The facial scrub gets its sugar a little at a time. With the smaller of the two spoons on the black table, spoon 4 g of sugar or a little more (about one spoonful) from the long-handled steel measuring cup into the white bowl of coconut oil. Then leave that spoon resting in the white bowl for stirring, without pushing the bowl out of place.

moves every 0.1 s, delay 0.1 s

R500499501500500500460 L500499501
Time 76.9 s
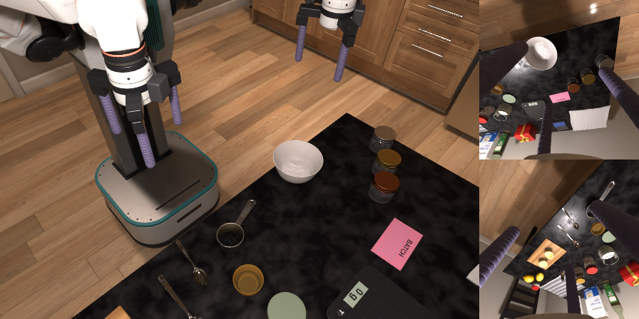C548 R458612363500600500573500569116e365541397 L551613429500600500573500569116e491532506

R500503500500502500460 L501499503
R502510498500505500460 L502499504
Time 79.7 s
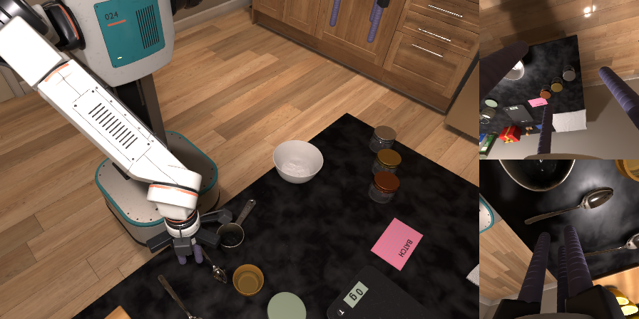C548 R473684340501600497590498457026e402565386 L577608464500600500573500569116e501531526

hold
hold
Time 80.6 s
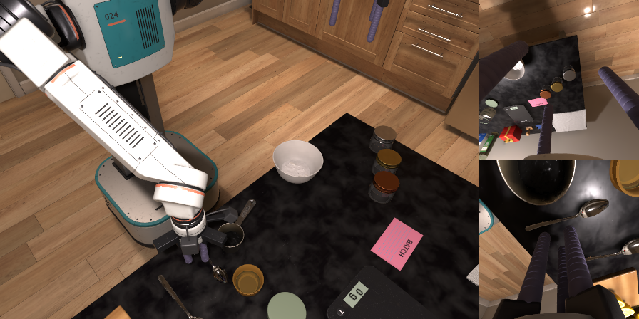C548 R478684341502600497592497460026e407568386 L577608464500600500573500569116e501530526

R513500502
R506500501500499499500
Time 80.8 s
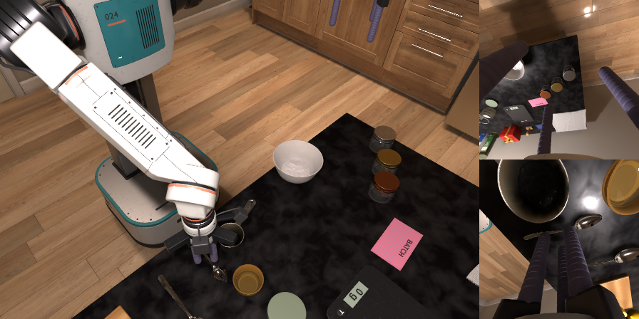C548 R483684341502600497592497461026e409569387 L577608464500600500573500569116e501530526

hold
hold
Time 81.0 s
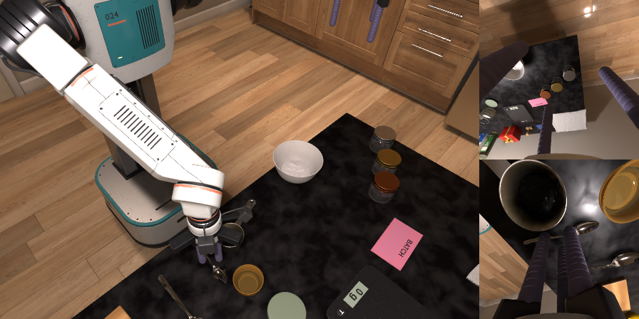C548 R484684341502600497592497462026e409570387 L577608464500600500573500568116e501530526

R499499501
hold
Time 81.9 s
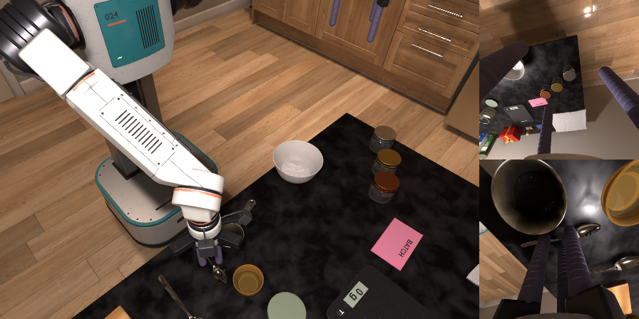C548 R484687341503600497592497462026e410571386 L577608464500600500573500569116e501530526

R499504500
R499505500
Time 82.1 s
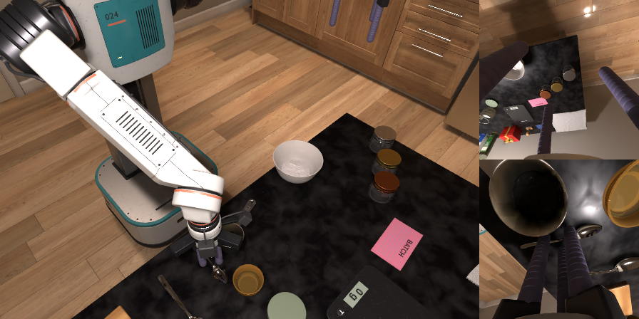C548 R483688341503600497592497462026e410572386 L577608464500600500573500569116e501530526

R499504501
R499504501
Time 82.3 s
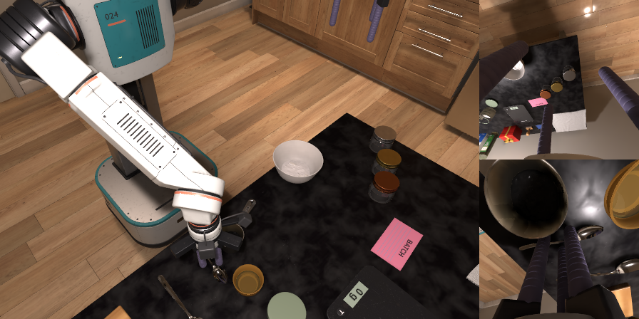C548 R483690341502600497592497462026e410572386 L577608464500600500573500569116e501530526

R499504501500500500493
R499499501
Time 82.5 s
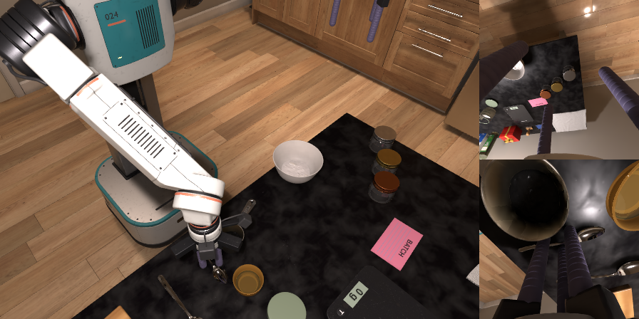C548 R483690341503600497592497462026e411573386 L577608464500600500573500569116e501530526

hold
hold
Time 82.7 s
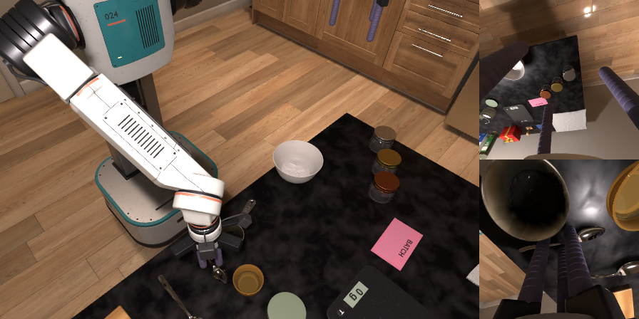C548 R483690341502600497592497462020e411573386 L577608464500600500573500569116e501530526

R499499500
hold
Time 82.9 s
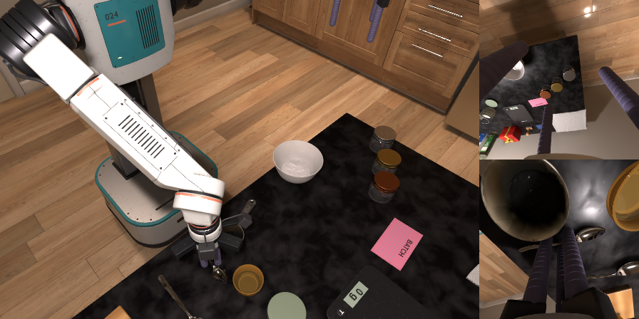C548 R483690341502600497592497462019e411573386 L577608464500600500573500569116e501530526

hold
R499499500500500500490
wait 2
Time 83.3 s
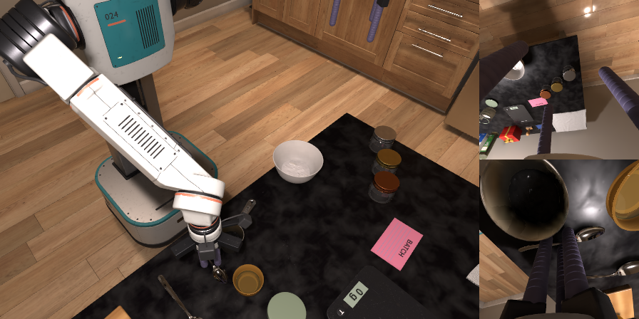C548 R483690341502600498592497462019e411573386 L577608464500600500573500569116e501530526

hold
R499499501
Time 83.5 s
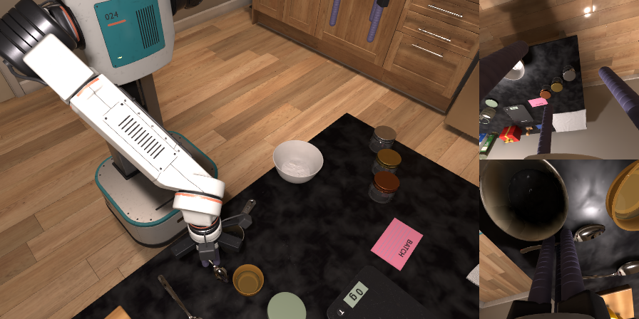C548 R483690341502600497592497462012e411573386 L577608464500600500573500569116e501530526

R499497501
R499494501
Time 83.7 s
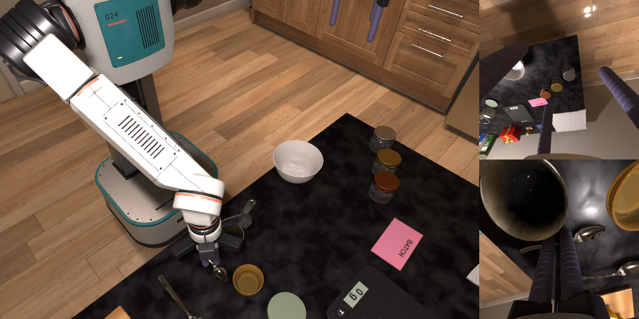C548 R483690341502600497592497462012e411572386 L577608464500600500573500569116e501530526

R499489501
R499485501
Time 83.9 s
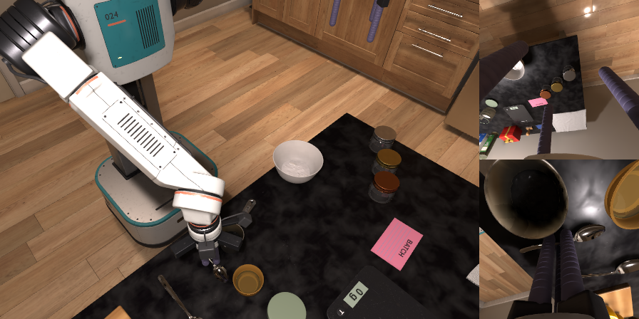C548 R483688341502600497592497462012e410571386 L577608464500600500573500569116e501530526

R499481501
R499478501
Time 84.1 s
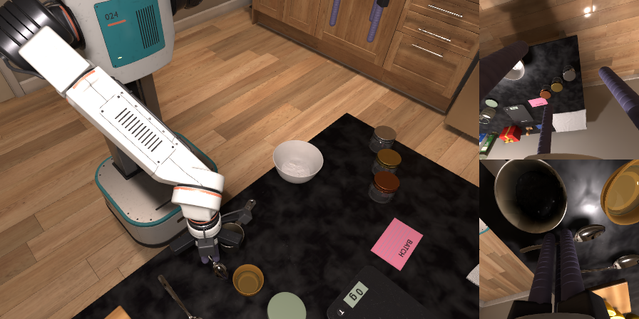C548 R483684341502600497592497462012e409569387 L577608464500600500573500569116e501530526

R499483501
R499492500
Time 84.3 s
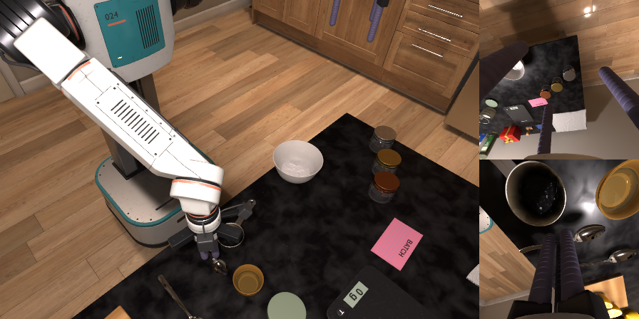C548 R483680341502600497592497462012e408567388 L577608464500600500573500569116e501530526

R499498500
hold
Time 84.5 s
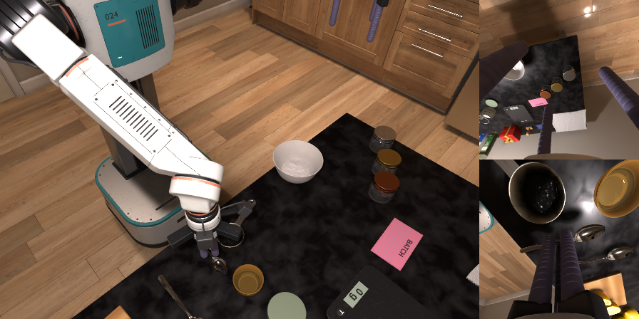C548 R483679341502600497592497462012e408567388 L577608464500600500573500569116e501530526

R499499501
R499498501499497502500
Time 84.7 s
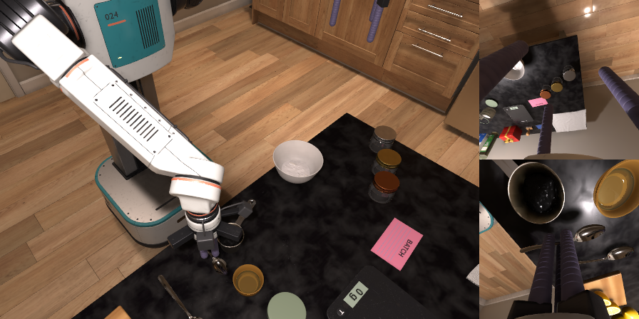C548 R483679341502600498592497462012e408567388 L577608464500600500573500569116e501530526

R498496501499492504500
R498494502500487506500
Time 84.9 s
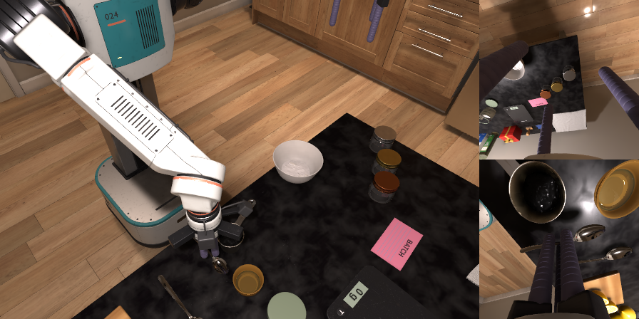C548 R483679341499600497594499467012e410567389 L577608464500600500573500569116e501530526

R499493502500484508500
R499493502500484508500e510510501
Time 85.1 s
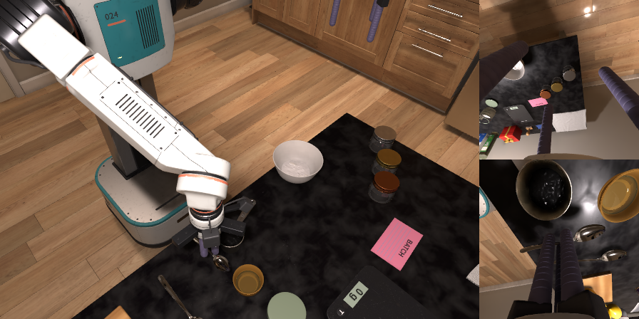C548 R483677341494600496598505479012e412568389 L577608464500600500573500569116e501530526

R499493502500484508500e509510501
R498493501500483508500
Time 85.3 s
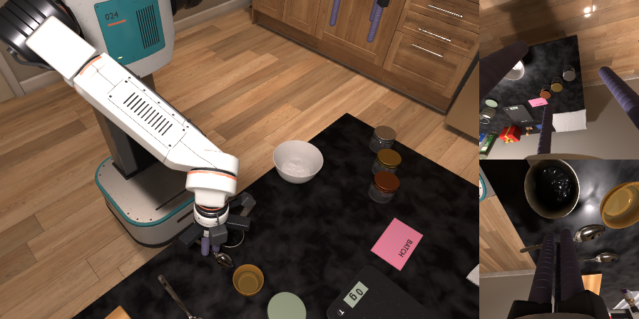C548 R483676342488599495599511491012e413569389 L577608464500600500573500569116e501530526

R499493502500484508500
R500493503500484509500
